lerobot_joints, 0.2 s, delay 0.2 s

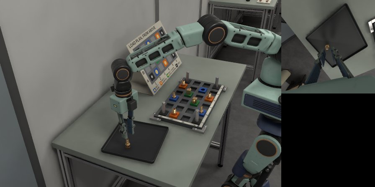R joints -61 64 -7 50 7 68 55, 380 566 89, -1 -2 -100, 1 -100 2, 24. Torso joints 433. Base. Camera -336 1234 871, 59 -62 -53, -74 -67 -4
{"j1.pos": -61.1, "j2.pos": 63.8, "j3.pos": -6.9, "j4.pos": 49.8, "j5.pos": 6.7, "j6.pos": 68.1, "j7.pos": 54.9, "grip.pos": 18, "t1.pos": 433.4, "forward.pos": 0.0, "left.pos": 0.0, "turn_left.pos": 0.0}

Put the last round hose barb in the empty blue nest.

{"j1.pos": -60.9, "j2.pos": 64.8, "j3.pos": -6.7, "j4.pos": 49.0, "j5.pos": 6.8, "j6.pos": 67.2, "j7.pos": 54.9, "grip.pos": 18, "t1.pos": 433.5, "forward.pos": 0.1, "left.pos": -0.2, "turn_left.pos": 0.0}
